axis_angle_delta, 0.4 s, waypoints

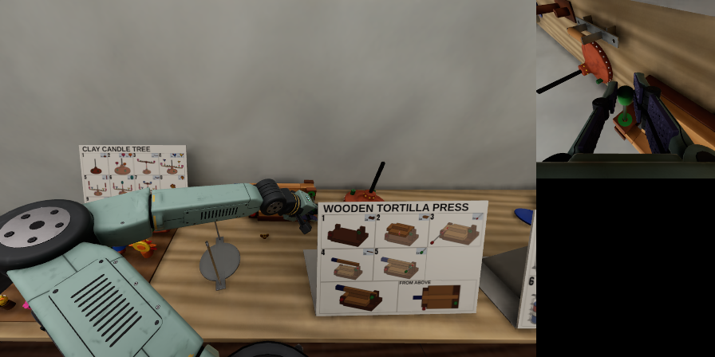R 676 -163 112, 40 -65 -64, -1 70 -72, 22. Base. Camera 244 0 565, 81 0 -58, 0 -100 0

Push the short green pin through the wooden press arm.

position: 2.5 0.0 -0.1; rotation: 0.03 0.76 0.65 0.3; gripper: 0.1
base: 0.0 0.0 0.0
